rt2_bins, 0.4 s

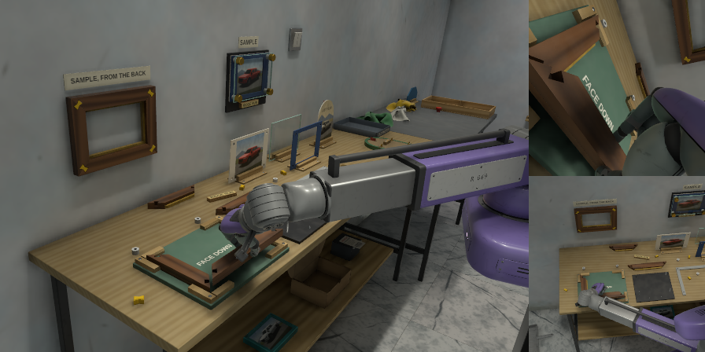R 615 316 64, -11 -51 -85, 96 -29 4, 12, tips 15 24 122, 15 69 123, 7 33 78, -8 30 70, -17 31 63. Base. Camera 309 1113 578, 30 -88 -37, -94 -35 6

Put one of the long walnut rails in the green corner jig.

0 130 128 121 126 131 123 255 129 135 125 129 122 127 128 127 125 128 127 125 128 128 125 128 128 128
